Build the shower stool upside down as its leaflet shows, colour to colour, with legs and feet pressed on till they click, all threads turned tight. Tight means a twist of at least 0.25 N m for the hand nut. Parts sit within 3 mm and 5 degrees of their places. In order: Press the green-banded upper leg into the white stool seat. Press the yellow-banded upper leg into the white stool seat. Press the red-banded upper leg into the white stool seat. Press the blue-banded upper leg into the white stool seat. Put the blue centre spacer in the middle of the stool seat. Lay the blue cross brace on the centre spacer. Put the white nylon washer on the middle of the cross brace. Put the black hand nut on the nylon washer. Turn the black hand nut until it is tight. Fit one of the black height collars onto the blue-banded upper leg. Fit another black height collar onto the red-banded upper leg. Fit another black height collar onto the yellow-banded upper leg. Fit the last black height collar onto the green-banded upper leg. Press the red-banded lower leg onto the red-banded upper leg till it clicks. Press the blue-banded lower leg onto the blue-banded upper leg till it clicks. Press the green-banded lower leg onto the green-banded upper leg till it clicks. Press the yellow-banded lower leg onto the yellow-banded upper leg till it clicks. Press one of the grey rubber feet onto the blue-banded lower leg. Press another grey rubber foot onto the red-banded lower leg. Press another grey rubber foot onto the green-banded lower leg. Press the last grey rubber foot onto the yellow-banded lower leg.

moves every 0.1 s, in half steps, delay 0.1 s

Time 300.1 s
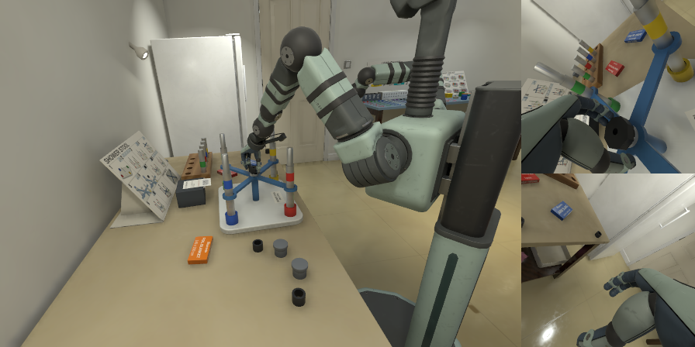C523 R588577553500600500451500587064t512500605i520577605m505577606r491534555e663515518 L490592477500600501565500424053t512494604i520428605m505429606r492467555e525496408

hold
hold
Lt500499500i500501500m500501500
L502498499t500495500i500504500m500505500
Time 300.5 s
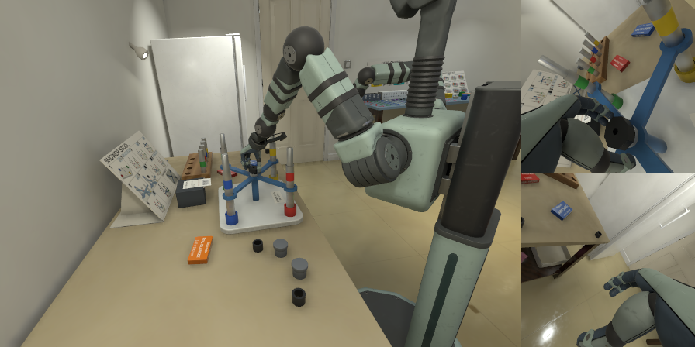C523 R588577553500600500451500587064t512500605i520577605m505577606r491534555e663515518 L489592477501600501568500427053t512494604i520428605m505429606r492467555e527496410

Lt500492500i500508500m500508500
Lt500489500i500510500m500510500
Lt500489500i500511500m500508500
Lt500491500i500501500m500506500
